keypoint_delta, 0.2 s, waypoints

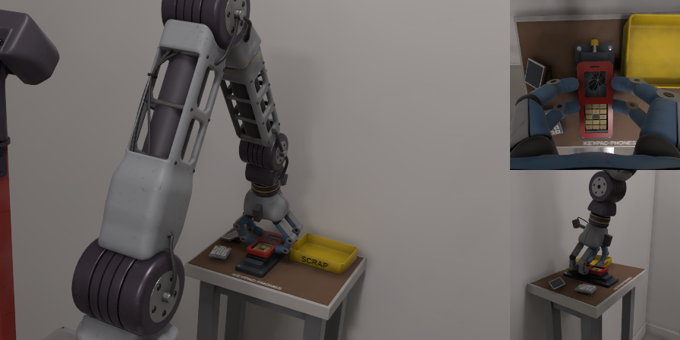R 82 648 1343, 13 95 28, 91 0 -42, 42, tips 18 -29 132, 18 29 131, -18 30 130, -18 -29 130. Camera 678, 3 34 94, 100 -8 0

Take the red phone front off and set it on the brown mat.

R500498500513499494487500506t500524487i500469482m500472487r500526487
